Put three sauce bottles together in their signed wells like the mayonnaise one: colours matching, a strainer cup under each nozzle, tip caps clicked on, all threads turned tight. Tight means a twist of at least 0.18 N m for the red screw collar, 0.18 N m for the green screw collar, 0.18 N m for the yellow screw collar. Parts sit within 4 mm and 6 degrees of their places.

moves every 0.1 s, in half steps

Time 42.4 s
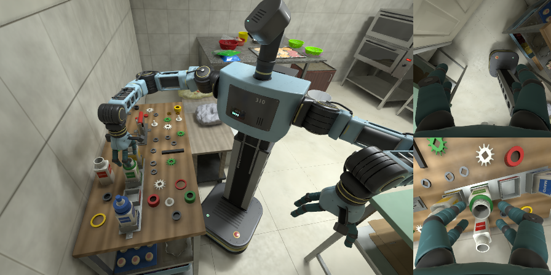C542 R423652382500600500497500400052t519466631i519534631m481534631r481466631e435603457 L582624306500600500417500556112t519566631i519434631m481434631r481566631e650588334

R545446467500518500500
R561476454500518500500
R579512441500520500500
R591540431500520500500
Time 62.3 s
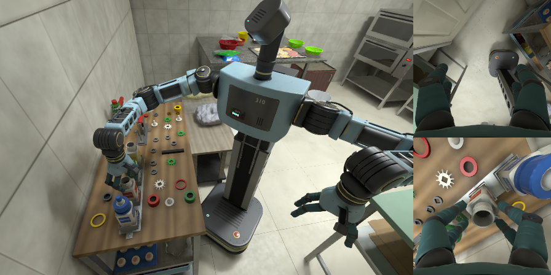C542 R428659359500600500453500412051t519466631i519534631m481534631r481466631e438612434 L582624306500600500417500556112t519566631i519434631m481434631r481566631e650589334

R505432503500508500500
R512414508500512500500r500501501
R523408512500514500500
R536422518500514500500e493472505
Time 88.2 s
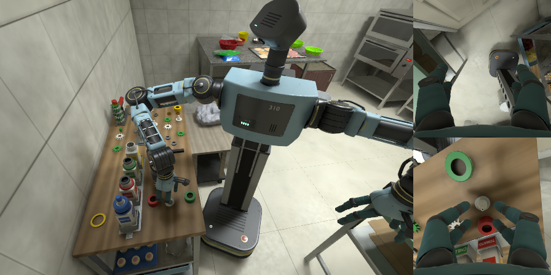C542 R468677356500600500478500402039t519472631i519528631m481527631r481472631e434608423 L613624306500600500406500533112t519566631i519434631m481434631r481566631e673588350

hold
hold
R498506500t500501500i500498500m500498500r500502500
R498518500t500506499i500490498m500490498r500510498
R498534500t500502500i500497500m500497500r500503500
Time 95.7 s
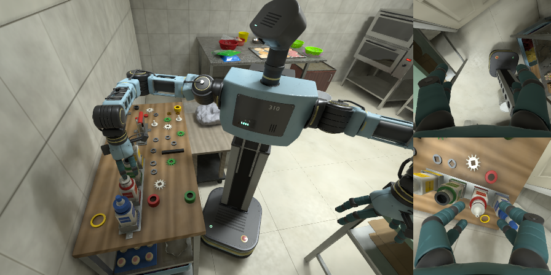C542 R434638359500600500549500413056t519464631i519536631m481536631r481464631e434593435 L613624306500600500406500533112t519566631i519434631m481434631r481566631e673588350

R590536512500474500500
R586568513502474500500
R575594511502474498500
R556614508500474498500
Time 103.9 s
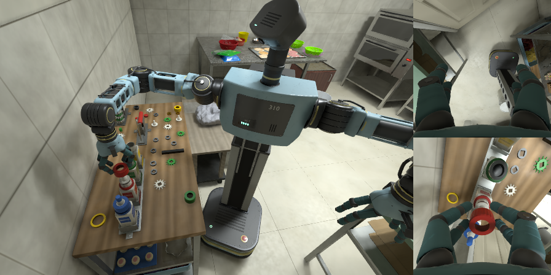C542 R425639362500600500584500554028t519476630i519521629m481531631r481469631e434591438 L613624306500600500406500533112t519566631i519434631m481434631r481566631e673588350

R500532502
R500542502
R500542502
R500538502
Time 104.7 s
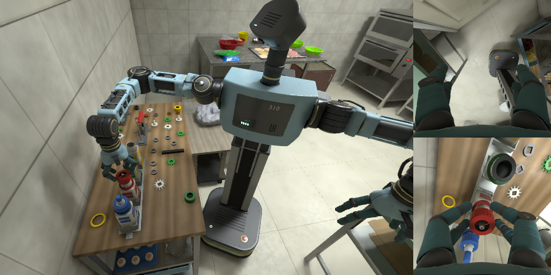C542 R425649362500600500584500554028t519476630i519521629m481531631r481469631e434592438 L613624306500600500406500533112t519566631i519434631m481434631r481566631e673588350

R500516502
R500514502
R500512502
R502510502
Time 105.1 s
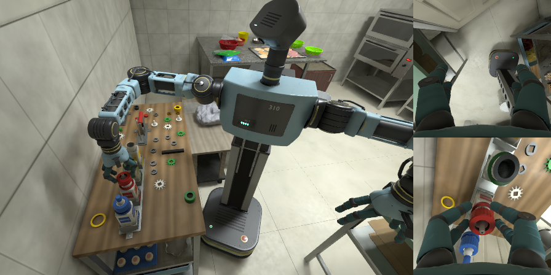C542 R425652362500600500584500554028t519476630i519521629m481531631r481469631e434592438 L613624306500600500406500533112t519566631i519434631m481434631r481566631e673588350

hold
hold
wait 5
R500500502500498498500t500498500i500503500m500493498r500507498
Rt500493501i500509502m500499500r500501500
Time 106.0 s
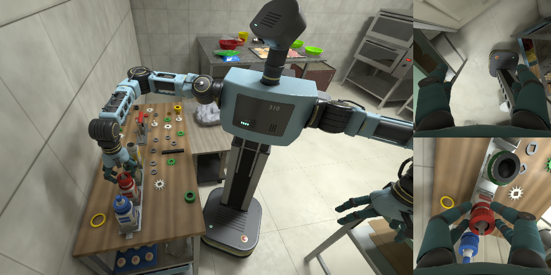C542 R425652362500600500584500554029t519476630i519521629m481530631r481469631e434592438 L613624306500600500406500533112t519566631i519434631m481434631r481566631e673588350

Rt500490501i500513502m500504500r500497500
Rt500491501m500504500r500496500
R502500502i500507500m500504500
R507500495
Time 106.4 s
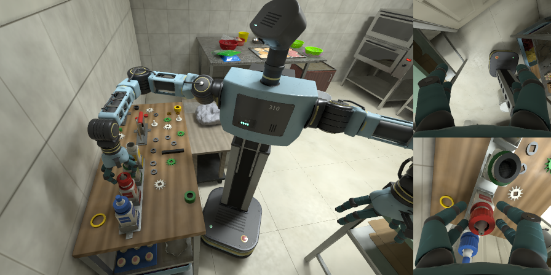C542 R425653362501600500584500554049t519466631i519532631m481533631r481466631e434592438 L613624306500600500406500533112t519566631i519434631m481434631r481566631e673588350

R512500488500502502500i500502500m500501500
R515500481
R514500479
R512498486
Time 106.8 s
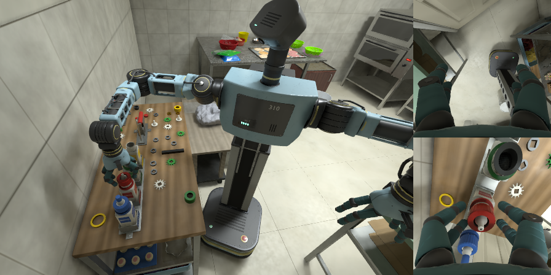C542 R427653360500600500584500554053t519465631i519535631m481535631r481465631e434594436 L613624306500600500406500533112t519566631i519434631m481434631r481566631e673588350

R509498492
hold
hold
hold
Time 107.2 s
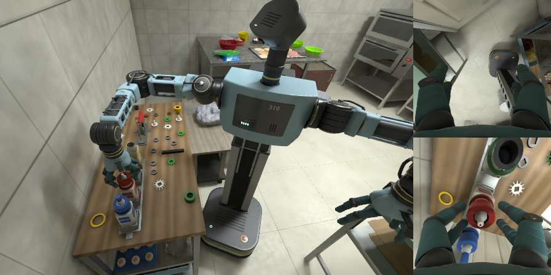C542 R427653358500600500584500554053t519465631i519535631m481535631r481465631e434595435 L613624306500600500406500533112t519566631i519434631m481434631r481566631e673588350

hold
R500500500498502500500t500512500i500488500m500488500r500512500
hold
Rt500511500i500489500m500489500r500512500
Rt500504499i500494499m500494499r500506499
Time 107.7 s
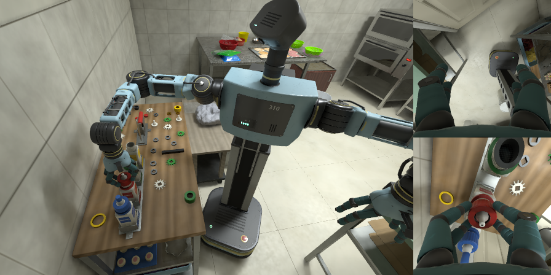C542 R427653358500600499585501553033t519476631i519525631m481525631r481475631e434595435 L613624306500600500406500533112t519566631i519434631m481434631r481566631e673588350

Rt500506498i500490497m500489497r500510497
Rt500510497i500484495m500484495r500514496
Ri500485495
Ri500486496m500486496
Rr500513496
R503498504500504500500i500487496
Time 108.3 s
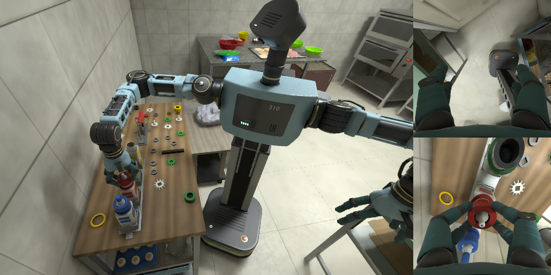C542 R427653358500600499585501553031t519477631i519524631m481524631r481476631e434595435 L613624306500600500406500533112t519566631i519434631m481434631r481566631e673588350

R503498504500520500500
R502498502500544500500
R500498502500578498500
R500498502500608498500
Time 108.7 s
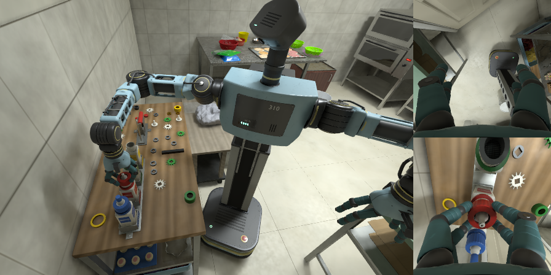C542 R427653358500600499596500528031t519477631i519524631m481524631r481476631e434595435 L613624306500600500406500533112t519566631i519434631m481434631r481566631e673588350

R500498502500628498500
R502498502500638500500
R502498502500640500500
R502500502500640500500
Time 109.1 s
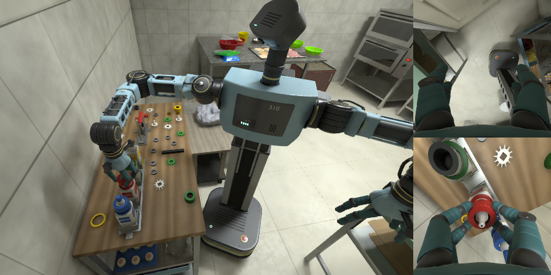C542 R427653358499600499590500456031t519477631i519524631m481524631r481476631e434595435 L613624306500600500406500533112t519566631i519434631m481434631r481566631e673588350

R502500502500640498500
R502500502500642498500
R500500502500642498500
R500498502500642498500
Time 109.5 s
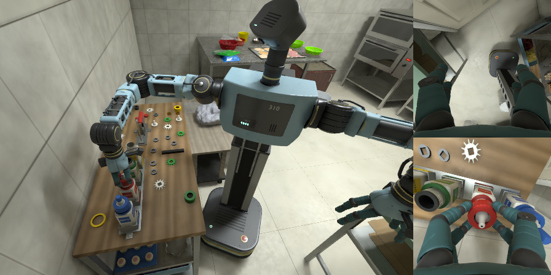C542 R427653358500600500533500406031t519477631i519524631m481524631r481476631e434595435 L613624306500600500406500533112t519566631i519434631m481434631r481566631e673588350

R500498502500640498500
R502498502500640500500
R502498502500640500500
R502500502500642500500
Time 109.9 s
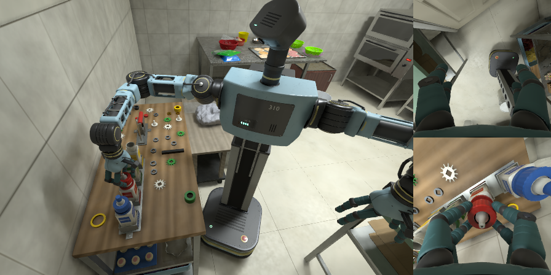C542 R427653358500600500458500409031t519477631i519524631m481524631r481476631e434595435 L613624306500600500406500533112t519566631i519434631m481434631r481566631e673588350

R502500502500642500500
R502500502500642498500
R502498502498640498500
R500498502498640500500
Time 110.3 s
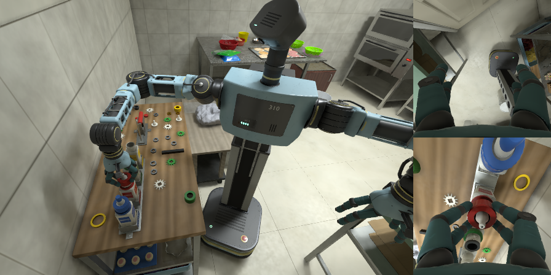C542 R427653358500600500406500465031t519477631i519524631m481524631r481476631e434595435 L613624306500600500406500533112t519566631i519434631m481434631r481566631e673588350

R500498502500640500500
R500498502500642500500
R502500502500642500500
R502500502500642500500
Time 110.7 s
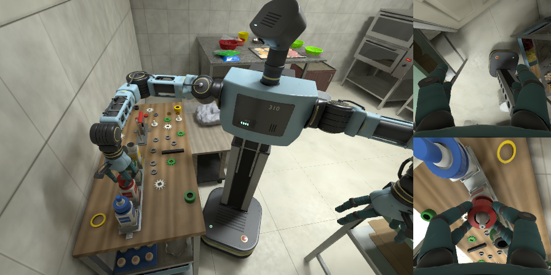C542 R427653358500600500409500541031t519477631i519524631m481524631r481476631e434595435 L613624306500600500406500533112t519566631i519434631m481434631r481566631e673588350

R502500502500640500500
R502500502500638500500
R500498502500620500500
R500498502500596500500
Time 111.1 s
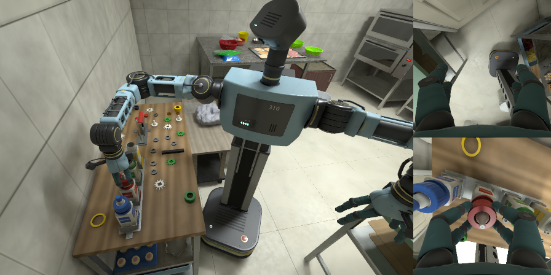C542 R427654358500600500453500588031t519477631i519524631m481524631r481476631e434596435 L613624306500600500406500533112t519566631i519434631m481434631r481566631e673588350

R500498502498560500500
hold
hold
R503498504500504500500
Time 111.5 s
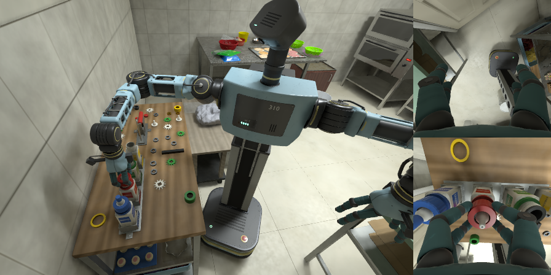C542 R427654358500600499477501597031t519477631i519524631m481524631r481476631e434595435 L613624306500600500406500533112t519566631i519434631m481434631r481566631e673588350

hold
hold
hold
R502498502500498500500t500504498i500493498m500493498r500507498
Rt500499500i500501500m500499500r500501500
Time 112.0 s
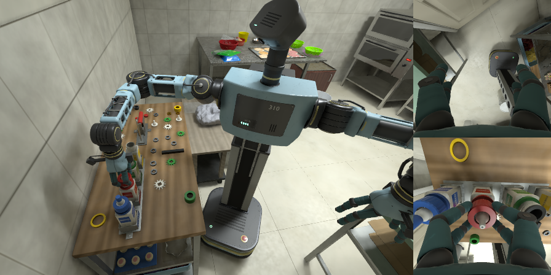C542 R427654358500600500477500597031t519476631i519524631m481524631r481476631e434595435 L613624306500600500406500533112t519566631i519434631m481434631r481566631e673588350

Rt500498500i500502500m500502500r500498500
R500498502500496500500t500496500i500504500m500504500r500496500
R500498502500478500500
R500498502500452500500
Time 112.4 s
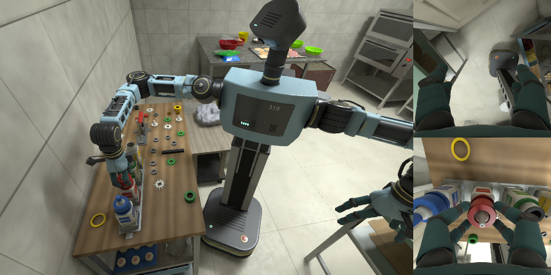C542 R427654358500600500474500597038t519473631i519527631m481528631r481473631e434595435 L613624306500600500406500533112t519566631i519434631m481434631r481566631e673588350

R500500502500416500500
R500500502500386500500t500499500i500501500
R502500502498366500500m500501500
R502498502498356500500r500499500
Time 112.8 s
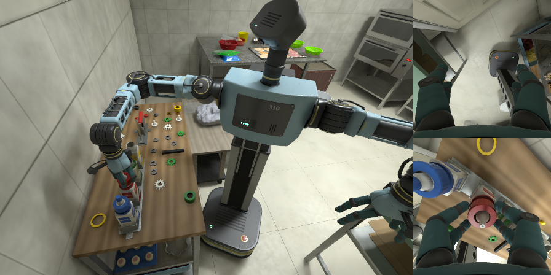C542 R427654358500600500422500562041t519471631i519529631m481529631r481472631e434596435 L613624306500600500406500533112t519566631i519434631m481434631r481566631e673588350

R502498502498352500500
R500498502500350502500
R500498502500350502500
R500498502500352502500
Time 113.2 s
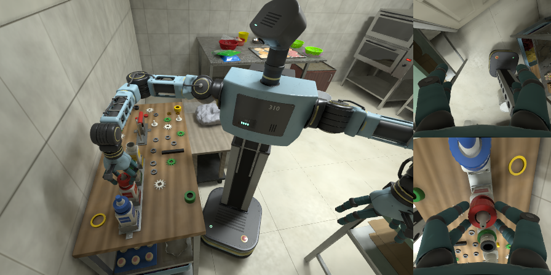C542 R427653358500600500401500485041t519471631i519529631m481529631r481471631e434596435 L613624306500600500406500533112t519566631i519434631m481434631r481566631e673588350

R500498502500352500500
R500498502500352500500
R500498502500350500500
R502500502500350500500
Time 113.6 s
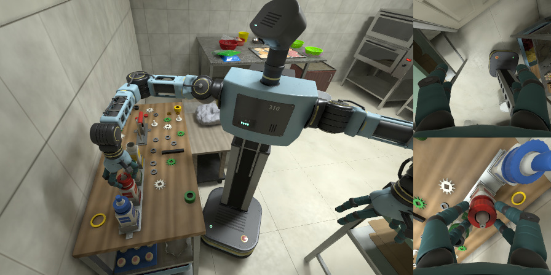C542 R427653358500600500444500417041t519471631i519529631m481529631r481471631e434596435 L613624306500600500406500533112t519566631i519434631m481434631r481566631e673588350

R502500502500350500500
R502500502500352500500
R500498502500352500500
R500498502500352500500
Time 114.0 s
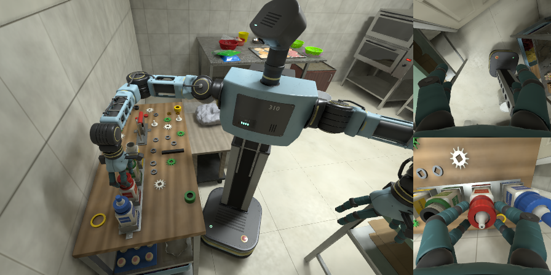C542 R427653358500600500522500402041t519471631i519529631m481529631r481471631e434596435 L613624306500600500406500533112t519566631i519434631m481434631r481566631e673588350

R500498502500350500500
R502498502498350502500
R502498502498350502500
R500498502500352502500
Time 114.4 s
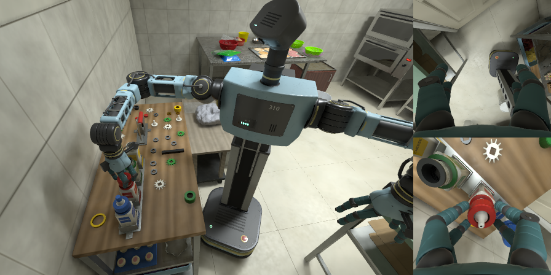C542 R427653358500600499586500450041t519471631i519529631m481529631r481471631e434596435 L613624306500600500406500533112t519566631i519434631m481434631r481566631e673588350

R500498502500352500500
R500500502500352500500
R502500502500350500500
R502500502500350502500
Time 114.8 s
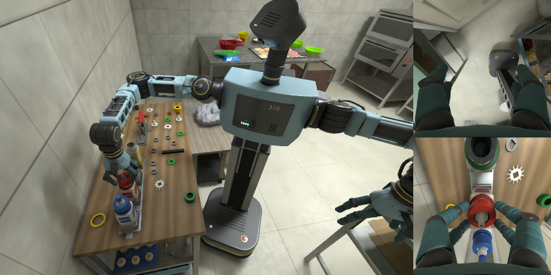C542 R427653358500600500596500529041t519471631i519529631m481529631r481471631e434596435 L613624306500600500406500533112t519566631i519434631m481434631r481566631e673588350

R503498504500350502500
R501498504500356502500
R500498502500374500500
R500498502500400500500
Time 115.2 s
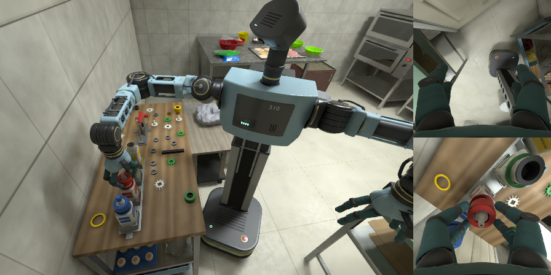C542 R427653358500600500549500587041t519471631i519529631m481529631r481471631e434596435 L613624306500600500406500533112t519566631i519434631m481434631r481566631e673588350

R500498502498436500500
hold
hold
R502500502500496500500
